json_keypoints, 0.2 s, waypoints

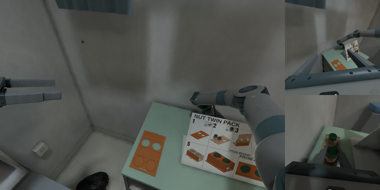R 487 -733 74, -46 -65 -60, -81 58 0, 43. L 576 120 516, 21 -92 -34, -93 -30 22, 128. Base. Camera 136 -30 795, 71 -27 -65, -35 -94 0
{"right": {"points": [543.0, -654.8, 146.8, 512.8, -750.8, 74.3, 461.8, -714.4, 74.5]}, "left": {"points": [550.6, 229.4, 557.0, 507.3, 97.6, 532.4, 644.7, 141.7, 499.3]}, "base": [0.0, 0.0, 0.000]}

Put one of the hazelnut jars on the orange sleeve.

{"right": {"points": [542.9, -655.0, 149.3, 508.5, -748.1, 76.9, 465.6, -717.4, 77.0]}, "left": {"points": [550.5, 229.3, 557.0, 507.3, 97.4, 532.3, 644.7, 141.5, 499.5]}, "base": [0.1, 0.0, 0.000]}
